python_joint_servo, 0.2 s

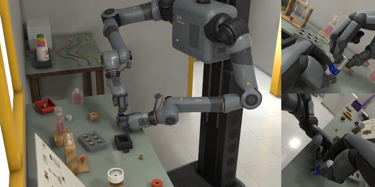R joints 66 51 -80 113 77 -42 -5, 488 20 85, -1 -2 -100, 18 98 -3, 15, tips 17 29 123, 25 58 124, 6 61 124, -13 41 57. L joints -13 21 -32 111 27 -14 61, 492 26 35, 24 -91 -33, -97 -26 -1, 19, tips 17 -25 123, 25 -62 125, 6 -60 124, -14 -43 56. Torso joints 669. Base. Camera 1180 1387 884, -45 -78 -43, -86 50 -1
right.servo_j([1.146, 0.896, -1.397, 1.980, 1.348, -0.732, -0.083])
right.gripper.move(0.015)
right.move_thumb(0.017, 0.029, 0.123)
right.move_index(0.025, 0.058, 0.124)
right.move_middle(0.006, 0.061, 0.124)
right.move_ring(-0.013, 0.041, 0.057)
left.servo_j([-0.236, 0.360, -0.565, 1.935, 0.467, -0.241, 1.058])
left.gripper.move(0.019)
left.move_thumb(0.017, -0.025, 0.123)
left.move_index(0.025, -0.062, 0.125)
left.move_middle(0.006, -0.060, 0.124)
left.move_ring(-0.014, -0.043, 0.056)
torso.move(0.669)
base.move(0.000, 0.000, 0.000)

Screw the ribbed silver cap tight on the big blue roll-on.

right.servo_j([0.968, 0.868, -1.309, 2.058, 0.851, -0.863, 0.498])
right.gripper.move(0.000)
right.move_thumb(0.019, 0.052, 0.115)
right.move_index(0.024, 0.047, 0.119)
right.move_middle(0.006, 0.049, 0.119)
right.move_ring(-0.013, 0.042, 0.057)
left.servo_j([-0.236, 0.358, -0.565, 1.935, 0.466, -0.243, 1.057])
left.gripper.move(0.004)
left.move_thumb(0.023, -0.070, 0.101)
left.move_index(0.022, -0.034, 0.111)
left.move_middle(0.006, -0.041, 0.115)
left.move_ring(-0.013, -0.043, 0.056)
torso.move(0.667)
